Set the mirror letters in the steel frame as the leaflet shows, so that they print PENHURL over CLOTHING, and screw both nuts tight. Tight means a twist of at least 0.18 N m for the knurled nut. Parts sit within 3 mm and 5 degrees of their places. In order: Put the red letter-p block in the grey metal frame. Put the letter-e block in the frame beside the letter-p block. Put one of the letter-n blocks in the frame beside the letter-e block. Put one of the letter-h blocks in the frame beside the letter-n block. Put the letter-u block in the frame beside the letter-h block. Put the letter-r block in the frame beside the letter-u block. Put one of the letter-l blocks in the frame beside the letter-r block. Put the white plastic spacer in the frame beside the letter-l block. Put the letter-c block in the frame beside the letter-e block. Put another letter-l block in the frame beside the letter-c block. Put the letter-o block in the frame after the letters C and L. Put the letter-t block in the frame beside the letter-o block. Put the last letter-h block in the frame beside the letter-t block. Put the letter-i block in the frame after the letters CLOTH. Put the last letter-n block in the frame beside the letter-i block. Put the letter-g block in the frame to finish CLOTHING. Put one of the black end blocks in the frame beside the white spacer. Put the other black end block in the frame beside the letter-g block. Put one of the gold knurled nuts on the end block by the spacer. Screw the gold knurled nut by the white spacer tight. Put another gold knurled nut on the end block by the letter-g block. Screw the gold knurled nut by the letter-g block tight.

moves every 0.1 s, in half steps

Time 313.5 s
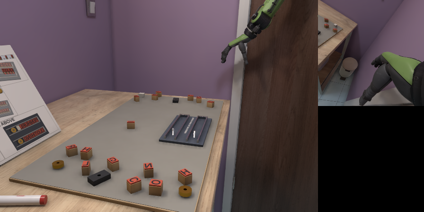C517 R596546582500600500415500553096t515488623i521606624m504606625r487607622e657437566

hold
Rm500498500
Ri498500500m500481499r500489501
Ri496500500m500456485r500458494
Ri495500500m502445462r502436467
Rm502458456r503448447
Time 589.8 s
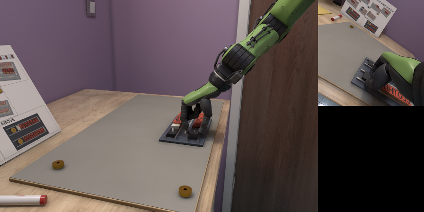C517 R525573423499600494404501528009t516529624i516562625m507545563r489544555e594505475

Rt500505499i500495499
Rt500499500i500501500
Rt500498500i500502500
Rt500497500i500503500
Rt500496500i500504500
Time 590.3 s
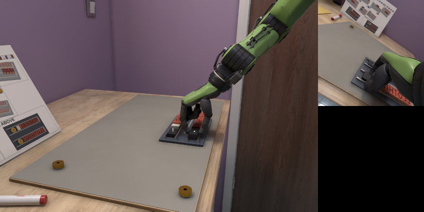C517 R525573423499600494404501528013t516527624i516565626m507545563r489544555e594505475

Rt500496500i500505500m500498503r500498504
Rm500499506r500499505
Rt499499500r501497507
Rm500500506r501498507
R500496500m500500506
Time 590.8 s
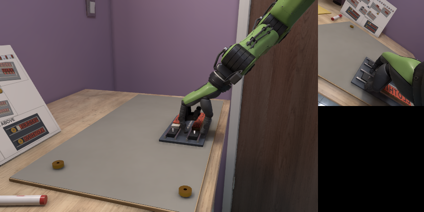C517 R525573423499600494404501528019t515523624i516570626m507544570r490540564e594505475

R499480498501500502500r500500503
R497464495501502504500
R481452476501510504500
R463448454501520502500t500499500i500502500
R449442435498528501500
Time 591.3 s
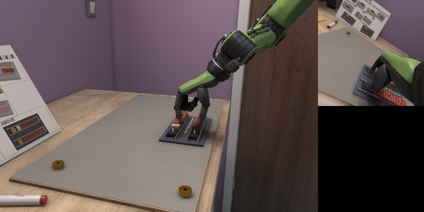C517 R520563417496600495407498538020t515523624i516571626m507544574r490540566e591507472

R441436427497530497500
R426444433500522492500i499500500
R412462443505508488500
R402490452508488490500
R397514455508474492500
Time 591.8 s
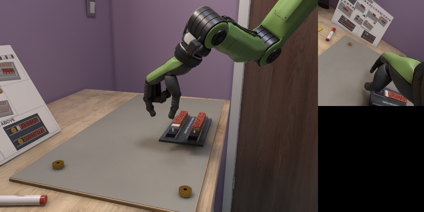C517 R502554402502600497411503546021t515522624i515572626m507544574r490540566e575517444

R396530458507464496500
R397536457504460501500
R403536455504458507500
R410534458503460510500
R426528464503466510500
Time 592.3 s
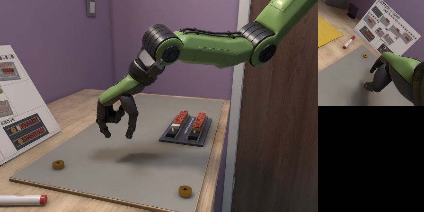C517 R474563389502600503401501511021t515522624i515572626m507544574r490540566e563515425

R445522473503474510500
R469512485500484508500
hold
hold
hold
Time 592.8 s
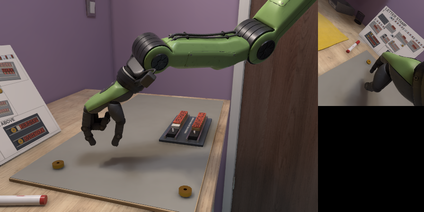C517 R469565386498600504400497502021t515522624i515572626m507544574r490540566e559513420

hold
hold
R501502502
hold
R501500502
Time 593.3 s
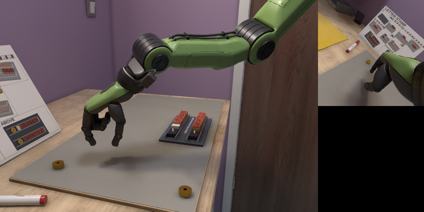C517 R469565387497600504400497502021t515522624i515572626m507544574r490540566e560513420

hold
hold
B501500500
B509500497
B524500491
B540499485
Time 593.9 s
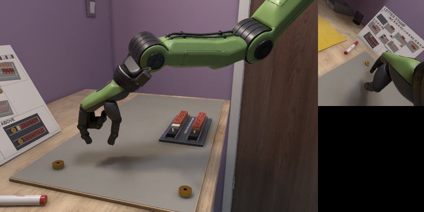C517 R465564386497600504400497504021t515522624i515572626m507544574r490540566e557513419

B551499481
B555499480
B551499482
R503498503500500500500 B540499485
B524500491
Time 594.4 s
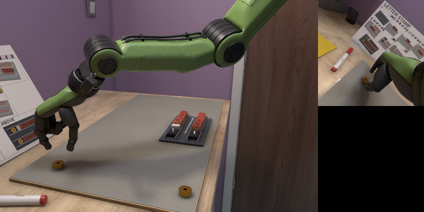C517 R444566382498600504401498510021t515522624i515572626m507544574r490540566e539513410

B509500495
B500500491
B498500485
B499500487
hold
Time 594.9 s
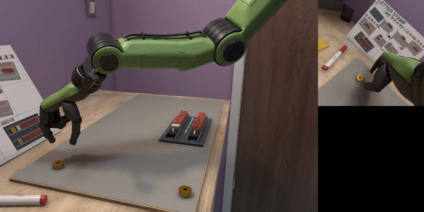C517 R445565389498600504401497513021t515522624i515572626m507544574r490540566e538513412

R497502497
hold
hold
hold
hold
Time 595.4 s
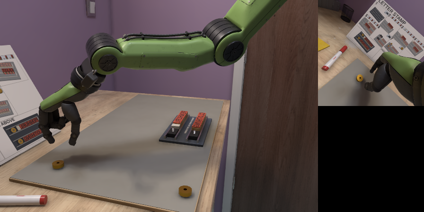C517 R444565388498600504401497513021t515522624i515572626m507544574r490540566e538513412

hold
hold
hold
hold
R495510491498498499500
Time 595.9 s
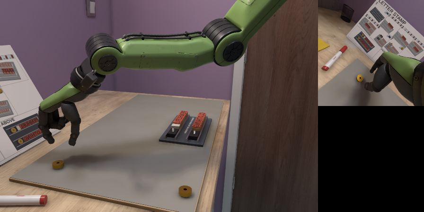C517 R444565388498600504401497513021t515522624i515572626m507544574r490540566e538513412

R490522484
R489528482498498499500
R493530488498498499500
R496528493498498499500
R499526498
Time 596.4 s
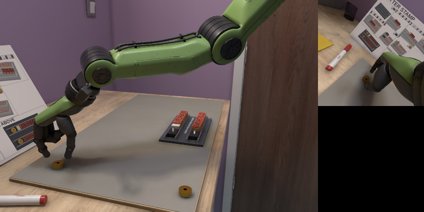C517 R442573385500600502401499511021t515522624i515572626m507544574r490540566e536511407

R500524500498500501500
R499524498498500501500t500504500i500495500
R499520498t500505500i500494500
R500512500t500505500i500494500
R501506502500500500500t500504500i501494500
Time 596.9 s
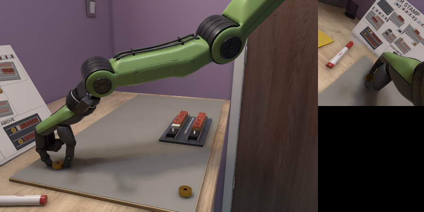C517 R442577385500600501401500511014t515526624i515567626m507544574r490540566e535511405

Rt500504500i501494500
Rt500499500i501493500
Rt500504499i500493498
R502504499t501512496i502486495m500500498r500500498
Rt502521494i503481493m500500497r500500497
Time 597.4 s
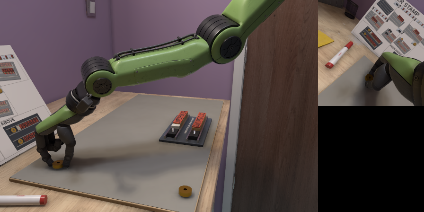C517 R442577385499600501401499511010t515528624i515563625m507544573r490540565e535511405

R502500499t502521493i503481493
R502490499t502520494i503481493m500500497r500500497
R502478499m500500497r500500497
R501456504502502501500m500500497
R505444511503504503500t503520494m500500497r500500497
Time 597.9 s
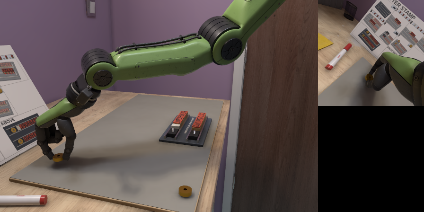C517 R443571385499600502401499512009t514529624i515563625m507544568r490540560e536512407

R516444537503508510500
R533458562502510514500m500500497r500501497
R551468573501510518500
R565474572499508519500m500500497
R578484566498504517500r500501499
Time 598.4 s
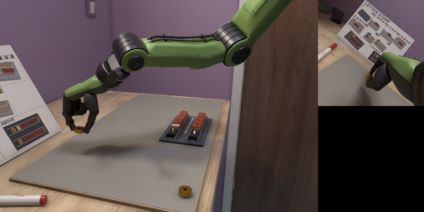C517 R452562400487599503403486519009t515529624i515563625m507544565r490541557e548515428

R588492559497500513500
R597500553496496509500m500501499r500501499
R602502549495492505500
R605502544496490499500
R607502538497488495500
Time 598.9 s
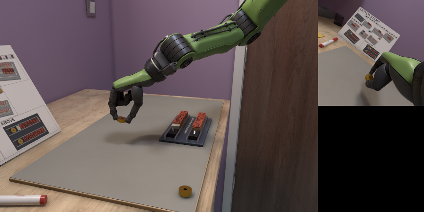C517 R478561415480598498403480515010t515529624i515563625m507545563r490543556e565504459

R608500533499486490500
R608500533502486483500
R609506535505486478500
R603516537506486476500
R580528535506482478500
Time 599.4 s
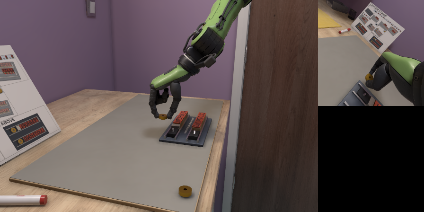C517 R505562423496600499400496501010t515529624i515563625m507545563r490543556e564477477

R554534531506478482500
R529532523503480489500
R511522511501482496500
R503512503499488498500
R501506502500492500500t504520494
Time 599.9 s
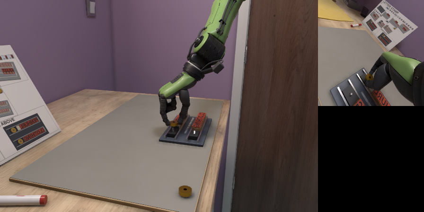C517 R511568427503600501401503486010t515529624i515563625m507545563r490543556e564472478

hold
hold
hold
R500500500
hold
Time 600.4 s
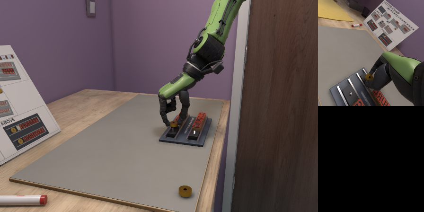C517 R510569427503600501401503485010t516529624i515563625m507545563r490543556e564472478

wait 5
R501498498
hold
hold
hold
R498500501500504500500
R499500502501510502500
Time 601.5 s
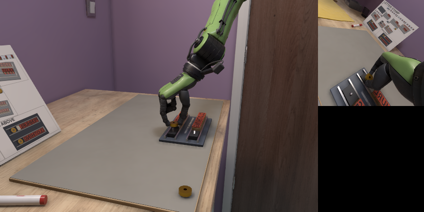C517 R511569427502600501401503486010t516529624i515563625m507545563r490543556e564472478

R498500501501514502500
R500500500501514502500
R502500499501510502500
R499500498501506502500
R499500498500504500500
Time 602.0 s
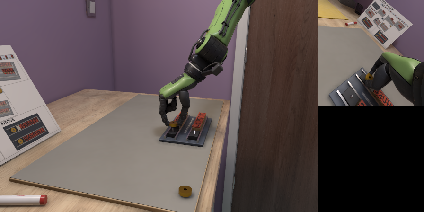C517 R510569427501600501400501496010t516529624i515563625m507545563r490543556e567476478

R500500500500502500500
hold
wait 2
R502500499500508500500
R502500499500514500500
R502502499
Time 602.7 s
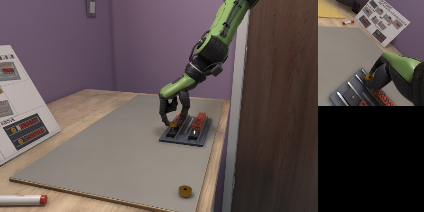C517 R510569427501600501400501502010t516529624i515563625m507545563r490543556e569478478

R500502500500504500500
R498506501500500500500
R499508498500498500500
R499508498500496500500
R500508500500494500500
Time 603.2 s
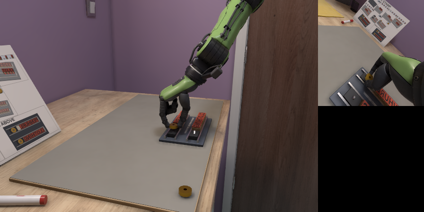C517 R510571427500600501400500502010t516529624i515563625m507545563r490543556e571481477

R500508500
hold
hold
hold
R502500499498534501500t502523492i504477492
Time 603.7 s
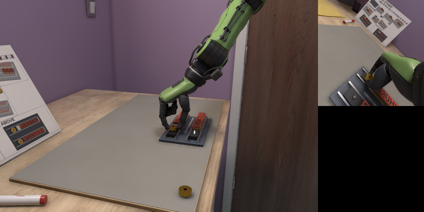C517 R510572427500600501400500500010t516529624i515563625m507545563r490543556e572482477

R502500499498568501500t503531487i506470486
R502500499498590501500t503533486i506469486
R500500500499594498500t504533486i506468485
R500498500499590498500
R500500500499578498500t503525491i504475490
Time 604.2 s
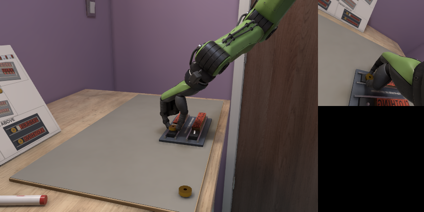C517 R510572427500600499425501566009t514530624i516563625m507545563r490543556e579504463

R500500500501554498500t502509498i501491498
R500500500501530498500t502499500i499501500
R500504500499506498500t503498500i499502500
R501508502500486500500t502497500i499503500
R501506502500460500500t501496500i499503500
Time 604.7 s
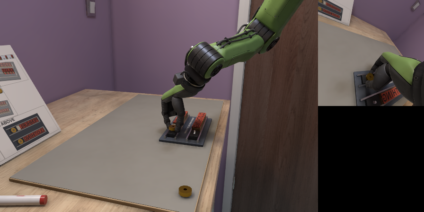C517 R510573427501600499441502581013t515527624i516566626m507545563r490543556e578509458

R500502500499434502500t500495500i499504499m500499505r500498504
R502500499501416502500m499499506r500499505
R502500499501406502500t500499501i500502500m499500506r500499505
R501500498501402502500m499501504r500499506
R501500498500402500500t500501500m500501503r500499505
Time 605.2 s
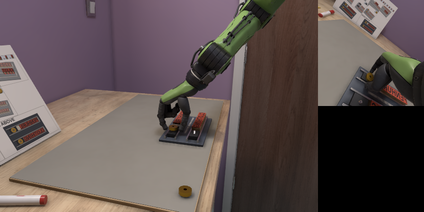C517 R510573427500600500402500522019t515523625i515571626m506544569r490541562e577491473

R501500498500410500500m500500502
R500498500499420498500t500506500i500495500m500499504r500500502
R500498500500444500500t500505500i500494500
R500498500500468500500t500505500i500494500
R502500499500494500500t501506498i501492498m500499500
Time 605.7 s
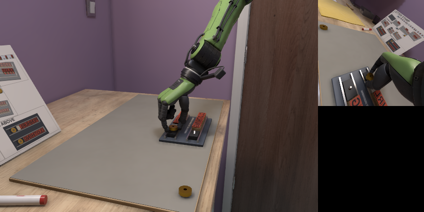C517 R510573427500600501407501463012t515528625i515566626m506544574r490540566e566474479

R502500499500516500500t501511497i502488496m500500497r500500497
R500500500500544500500
R500500500498566501500m500500497r500500497
R500500500498584501500i501489497m500500497r500500497
R499500498498594501500t501507498i500493498m500500497r500500497
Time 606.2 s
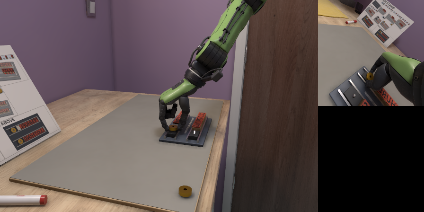C517 R510573427500600500400500505009t515529624i516564625m506543570r490540562e574485476

R499498498499596498500t501505499i500495499m500500497r500500497
R500498500499596498500t501506498i501493498m500500497r500500497
R498498501499590498500t501507498i501491498m500500497
R498498501501580498500t502508498i502489497m500500497r500501498
R498498501501556498500t502511498i502488497m500500497r500501498
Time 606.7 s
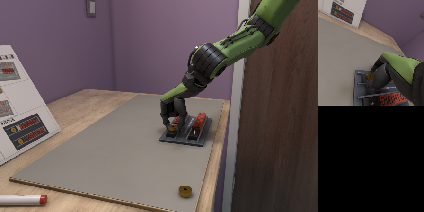C517 R511573427501600498435502576009t514530624i515565625m506544566r490541558e579508460

R500498500501532498500t503512497i502487496m500501498
R501498502502512499500t503512497i501486496m500501498r500501499
Rt504511497i501487496m500501499
Rt504510497i501488496r500501499
Ri501490497r500501499
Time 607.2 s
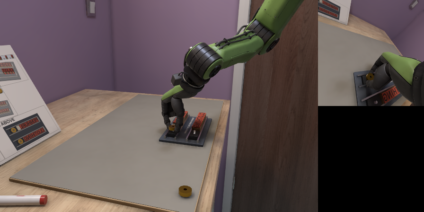C517 R510573427501600498446502584010t514529624i516564625m506545563r490542556e578510456

Rt504509498i501491498
R502500499500502500500t504511497
R502500499500498500500t502507499i500495499
R502500499500492500500t500501500i500499500
R502500499500476500500t500499500i500501500
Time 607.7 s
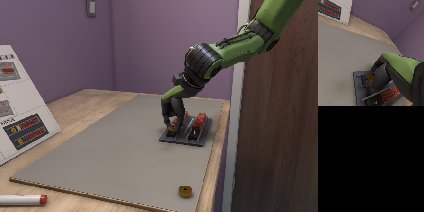C517 R510573427501600498445502583011t515528624i516564626m506545563r490543556e578510457

R500500500501452502500t499497500i500503500
R500500500501428502500t499496500i500504500
R502500499501412502500i500503500
R502500499501406502500m500500501r500500501
R501500498501402502500t500499500m500499505r500498505
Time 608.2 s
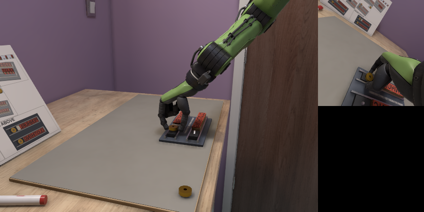C517 R510573428501600500406500534017t514524624i516568626m506545563r490543556e578494471

R501500498500404500500t501500500i499501500m500498507r500497506
R501500498499412498500m500498508r500498507
R500500500499426498500t501503500i499497500m500500507r500499506
R500500500500450500500t501508498i501492498m500501504
R500498500500476500500t500502500i500498500m500501503
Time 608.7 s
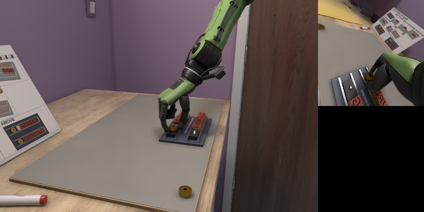C517 R510573427501600502406501466013t515527624i515567625m506543573r490540565e567474479

R502498499500500500500t500505499i500494499m500500501
R501498498500524500500t501515496i502483495m500500498r500501498
R501500498498550501500t503527491i505472489m500500497r500500497
R500500500499572502500m500500497
R501498498499588502500t504523492i500475490m500500497r500500497
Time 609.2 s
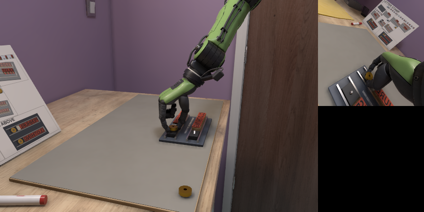C517 R510573429501600501400501494007t513531623i527563625m507543571r490540563e572481477

R504500491496594501500t505524490i493475489m500500497r500500497
R502500493498598499500t508523491i494477490m500500497
R500498500499596498500t507517495i504483494m500500497r500500497
R498498501499588498500t503509498i502489497m500500497
R498498501499572498500t502505499i501493498m500500499r500500499
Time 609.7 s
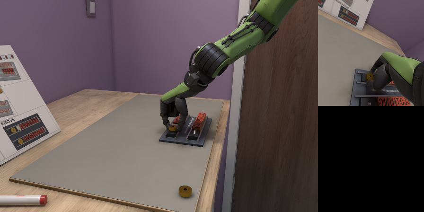C517 R511573427501600498428502569008t512530624i516563625m507544567r490540559e579505462

R499498498501548498500t500502500i499499500m500500501r500500501
R500500500501524498500t501500500i499501500m500500502r500500502
R501500502502502499500t501498500i499502500
R501500504500478500500t501497499i500502499
R501498502501450502500t501497500i500503500
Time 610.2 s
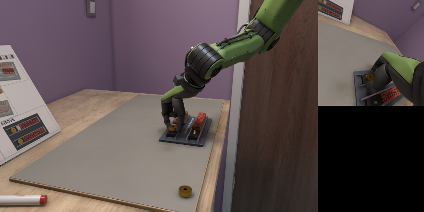C517 R510573427502600499440502580012t511528624i515566625m507543568r490540560e578509458

R500500500501428502500t500498500i500502500
R500500500501412502500
R500500500501404502500t500499500m500500501
R501500498501402502500t502499500i500501500m500500502r500500503
R501500498500406500500m500499503r500500504
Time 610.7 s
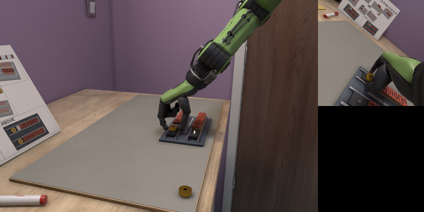C517 R510573427500600501401500517016t512525624i515569625m507543569r490540561e576489474

R502500499501412498500t503499501m500499503r500500504
R500498500501426498500t502504501i500496500m499500504r500500503
R500500500499452498500
R500500500498478499500t501505500i500495500
R502500499500500500500t501505499i501495499
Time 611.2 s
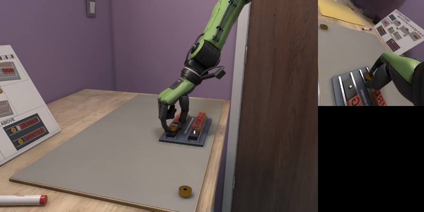C517 R510573427501600501407501464012t515528625i515567626m506543573r490540566e566474479

R501498498500522500500t501511497i501489497m500500498r500500497
R501500498498550501500t501508497i501490497m501500497
R499500498499572502500t501509497i501490497r500500497
R499498498499588502500t502510497i501489497m500500497r500500497
R499498498498594501500t503514496i502487496m500500497
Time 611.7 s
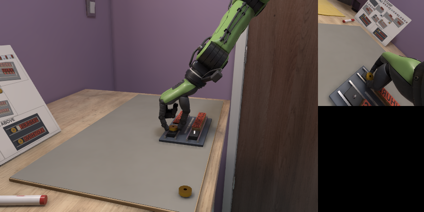C517 R511573428500600500400500509009t514530624i515565625m507543570r490540562e575486475

R499498498498598499500t504519494i503483494m500500497r500500497
R499498498499596498500i503483494m500500497r500501497
R498498499499590498500t504520494m500500497
R498498499501574498500m500500497r500501498
R498498499501550498500m500500497r500501498
